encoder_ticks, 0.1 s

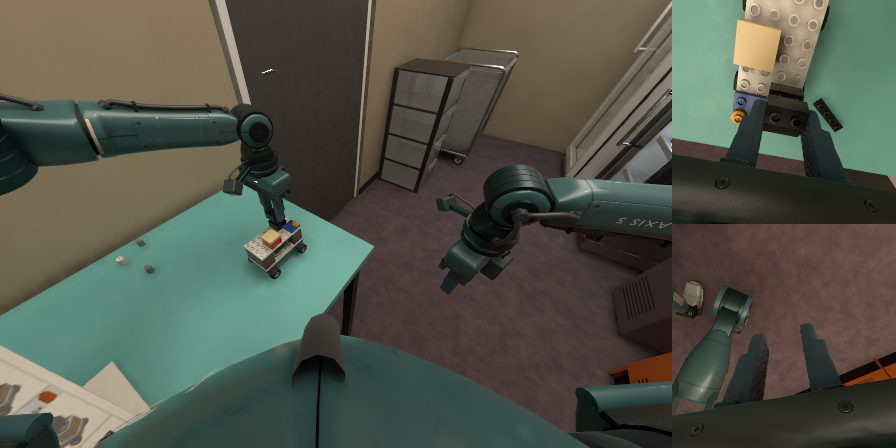R joints 95 67 -101 135 -93 84 33, 320 -242 113, 0 -1 -100, 56 -83 1, 30. L joints 102 27 -110 85 103 -77 15, 517 124 128, 0 0 -100, 63 77 0, 31. Torso joints 289. Base. Head -3 46. Camera 110 -4 499, 70 -4 -72, -5 -100 0
3134,2816,894,3582,988,3009,2428,30,3212,2352,798,3010,3216,1172,2221,31,289,0,0,2048,2013,2568

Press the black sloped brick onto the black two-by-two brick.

3134,2816,894,3582,989,3009,2428,30,3211,2352,797,3010,3215,1173,2221,0,289,0,0,2048,2014,2568
